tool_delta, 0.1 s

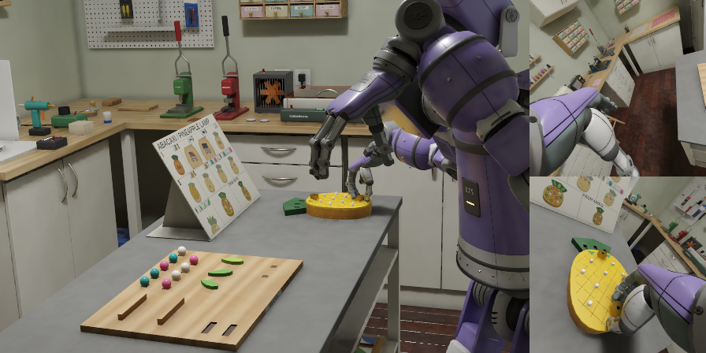R 252 657 2186, 2 100 0, -59 1 80, 30, tips 15 24 124, 24 69 125, 6 69 125, -10 40 66. L 118 288 1125, 0 100 0, 93 0 37, 96, tips 15 12 123, 21 -106 124, 4 -106 125, -13 -107 122. Base. Camera 1569, -1 26 97, 100 4 0

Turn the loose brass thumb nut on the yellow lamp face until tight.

R500501499500501445501t500500500i500500500m500500500r500500500 L500500500 B500500500
